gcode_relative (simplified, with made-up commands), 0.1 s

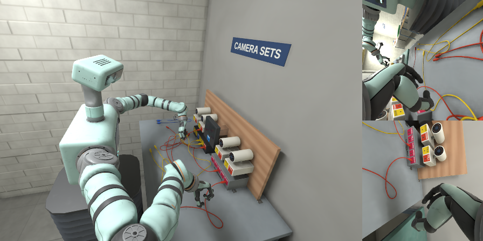R 411 -304 192, 20 -44 -88, 91 42 -1, 11, tips 14 22 91, 15 56 92, 6 36 62. L 484 219 126, 37 -22 -90, 53 85 1, 12, tips 14 -22 90, 14 -57 91, 6 -37 62. Base. Camera 181 -668 779, 25 84 -48, 96 -26 5

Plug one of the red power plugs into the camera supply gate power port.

T1 G91 G1 X0.0 Y0.0 Z0.0 A0.0 B0.0 C0.0 S11.6
T2 G91 G1 X-13.2 Y-17.8 Z-8.0 A-0.1 B-0.1 C-5.9 S11.9
